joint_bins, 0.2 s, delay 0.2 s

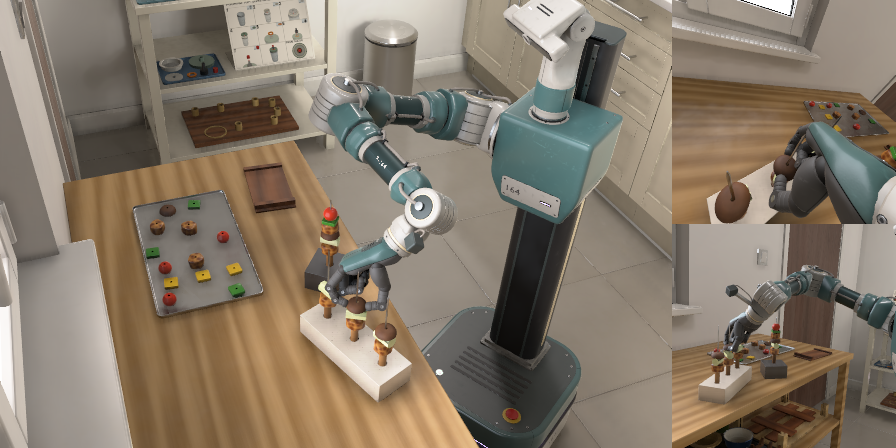R joints 111 27 -105 103 67 -96 142, 596 -65 885, 33 15 -93, 47 -88 2, 17, tips 17 24 107, 18 68 108, 6 45 66, -10 41 59, -21 40 54. Torso joints 494. Base. Camera 1335 469 1820, -61 -48 -63, -63 78 2

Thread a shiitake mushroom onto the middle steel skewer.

128 128 128 128 128 128 128 39 128 128 128 128 128 128 128 128 128 128 128 128 128 128 128 128 128 128 128
